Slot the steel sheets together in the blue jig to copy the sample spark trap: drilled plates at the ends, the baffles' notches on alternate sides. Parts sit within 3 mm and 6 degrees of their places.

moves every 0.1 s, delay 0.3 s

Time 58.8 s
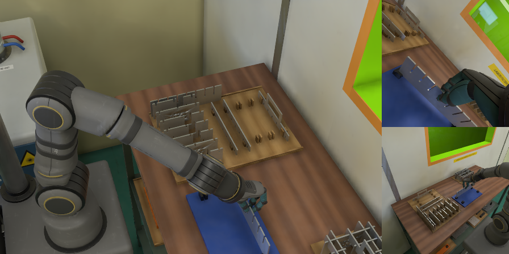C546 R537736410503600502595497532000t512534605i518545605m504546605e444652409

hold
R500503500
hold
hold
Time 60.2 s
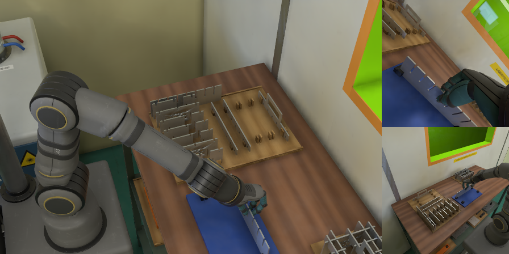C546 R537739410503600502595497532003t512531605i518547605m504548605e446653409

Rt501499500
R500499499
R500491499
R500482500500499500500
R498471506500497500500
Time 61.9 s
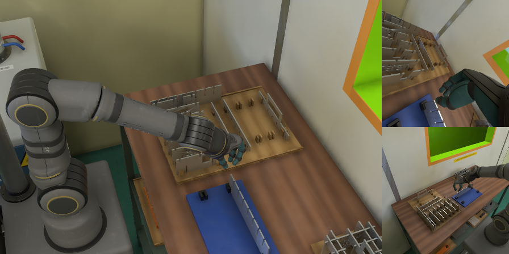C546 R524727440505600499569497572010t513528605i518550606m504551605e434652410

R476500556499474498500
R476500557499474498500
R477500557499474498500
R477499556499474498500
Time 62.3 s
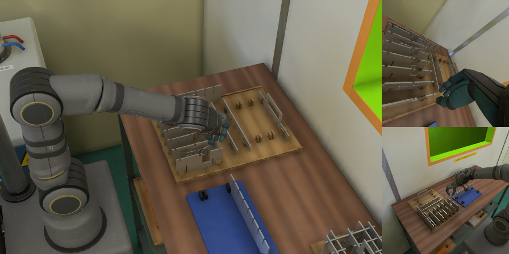C546 R518727455507600498549498587010t513528605i518550606m504551605e435652411

R477500556500474498500
R476500556500473498500
R477500556500474497500
R477501556500474497500
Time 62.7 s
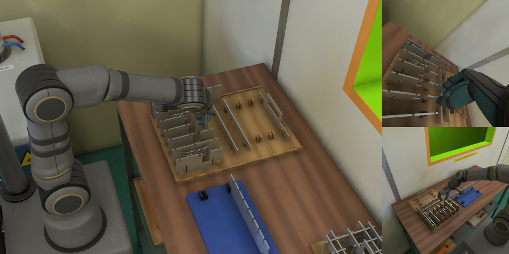C546 R511727472510600499524499597010t513528605i518550606m504551605e439652413

R477502555500474497500
R478505552501476498500
R480508546501478498500
R485513535501483499500
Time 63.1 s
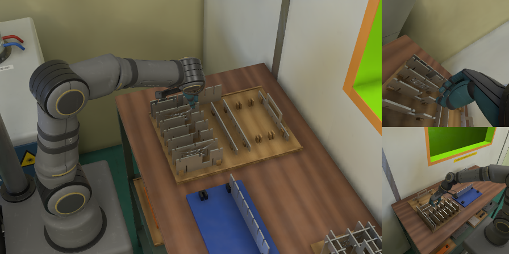C546 R504727490512599501496500600010t513528605i518550606m504551605e445653418

R490517524501488499500
R495515513
hold
hold
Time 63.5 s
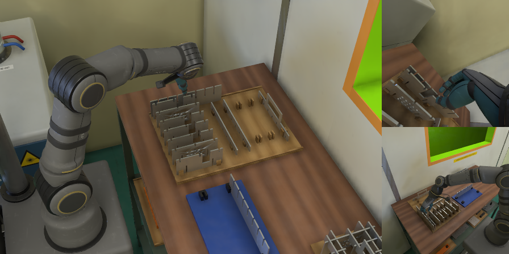C546 R497730506514599504471500596010t513528605i518550606m504551605e453656425

hold
hold
hold
hold
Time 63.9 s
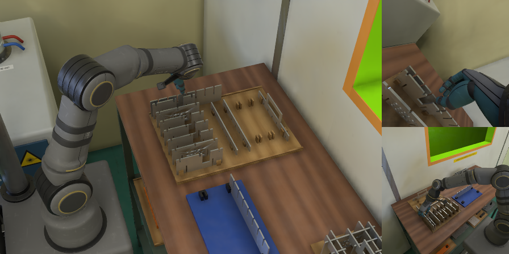C546 R496733508514599506467499594010t513528605i518550606m504551605e454657427

hold
R501499498
hold
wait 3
R508500502499500503500
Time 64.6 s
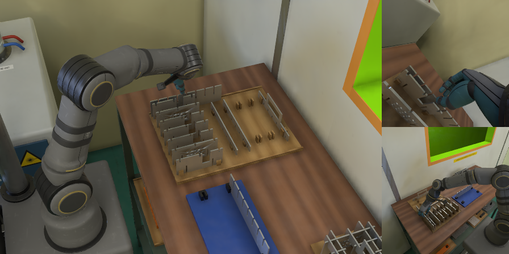C546 R496733508514599506467499594010t513528605i518550606m504551605e454657426

R517501506498500506500
R528502509496500509500
R533504511495500511500
R530505508496500510500
R523508506497501507500
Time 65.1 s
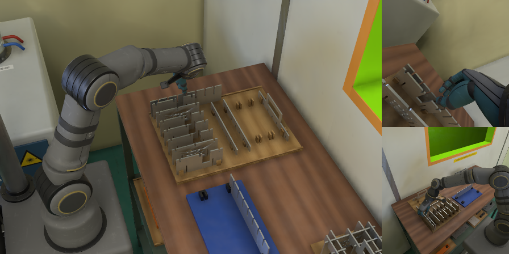C546 R500733509510599504467499594010t513528605i518550606m504551605e459659429

R513511503
R507514501
R503515500500500501500
R501514499
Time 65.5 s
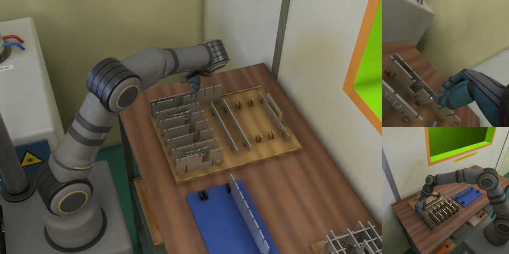C546 R507735512501600500467500595010t513528605i518550606m504551605e467665434

hold
R500505499
hold
hold
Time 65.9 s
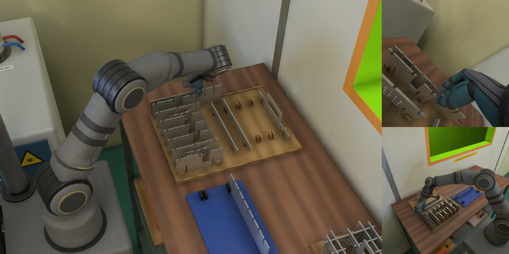C546 R508739512500600500467500595010t513528605i518550606m504551605e468666435

hold
Rt500504500i500497500m500498500
Rt500506500i500494500m500496500
Rt500506500m500496500
Rt500506499i500494499m500495500
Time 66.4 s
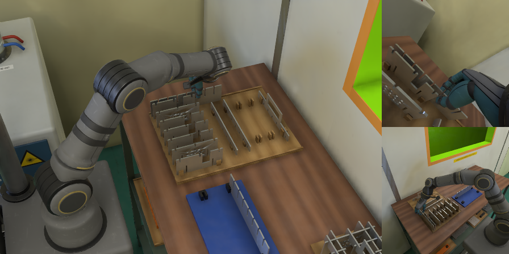C546 R508740512500600500467500594009t513528605i518550606m504550605e469667435

Rt500502499i500497499m500495500
Rt500501499i500499499m500495500
R501499500t500505499i499497499m500500499
R503499500t501511497i499495498m500500499
